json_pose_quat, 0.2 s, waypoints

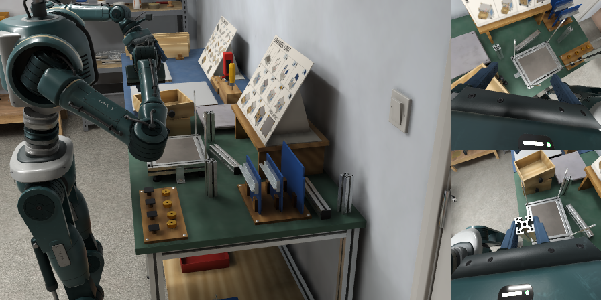R 304 45 1145, 1 77 -64, 100 0 1, 30. L 353 321 1153, 49 -42 -76, -64 -77 1, 110. Base. Camera 239 -1580 1641, 17 90 -41, 98 -20 -2
{"right": {"position": [0.304, 0.045, 1.145], "rotation": [0.297, -0.641, -0.641, -0.301], "gripper": 0.030}, "left": {"position": [0.353, 0.321, 1.153], "rotation": [0.123, 0.882, -0.318, 0.324], "gripper": 0.110}, "base": [0.000, 0.000, 0.000]}

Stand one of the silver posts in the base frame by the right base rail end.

{"right": {"position": [0.304, 0.044, 1.139], "gripper": 0.000}}
